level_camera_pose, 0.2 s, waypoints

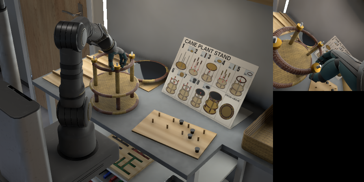R -80 762 1403, -1 100 -1, 73 1 69, 34, tips 13 16 105, 18 62 106, 3 62 104. Base. Camera 1005, 0 53 84, 100 -1 0
R480690601499600499573501569034t500500500i500500500m500500500 B500500500

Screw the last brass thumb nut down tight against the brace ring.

R480690601500600500533500594035m500501501
